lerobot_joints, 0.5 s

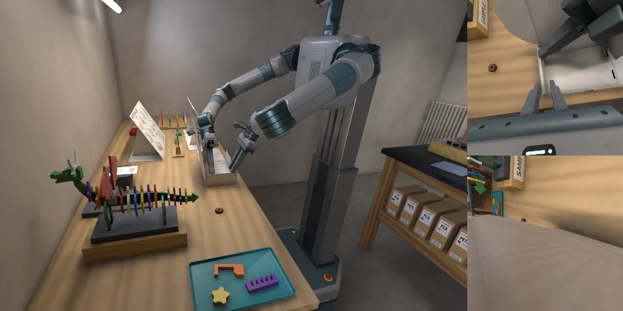R joints 57 30 -87 90 -94 42 -129, 579 17 959, 2 65 -76, -2 -76 -66, 0. L joints 68 18 -112 121 32 -87 112, 483 27 967, 44 -2 -90, -3 -100 0, 26. Torso joints 938. Base. Camera 786 983 1478, -28 -87 -40, -96 29 4
{"right_j1.pos": 57.2, "right_j2.pos": 30.1, "right_j3.pos": -86.5, "right_j4.pos": 90.2, "right_j5.pos": -93.7, "right_j6.pos": 42.2, "right_j7.pos": -129.4, "right_grip.pos": 0, "left_j1.pos": 68.4, "left_j2.pos": 18.4, "left_j3.pos": -112.0, "left_j4.pos": 120.8, "left_j5.pos": 31.8, "left_j6.pos": -86.8, "left_j7.pos": 112.0, "left_grip.pos": 20, "t1.pos": 937.7, "forward.pos": 0.0, "left.pos": 0.0, "turn_left.pos": 0.0}

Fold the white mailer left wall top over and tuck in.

{"right_j1.pos": 57.1, "right_j2.pos": 29.5, "right_j3.pos": -87.5, "right_j4.pos": 89.3, "right_j5.pos": -95.3, "right_j6.pos": 42.6, "right_j7.pos": -128.5, "right_grip.pos": 0, "left_j1.pos": 68.0, "left_j2.pos": 17.3, "left_j3.pos": -114.0, "left_j4.pos": 121.9, "left_j5.pos": 22.9, "left_j6.pos": -91.7, "left_j7.pos": 114.6, "left_grip.pos": 14, "t1.pos": 936.9, "forward.pos": -0.1, "left.pos": 0.0, "turn_left.pos": 0.0}
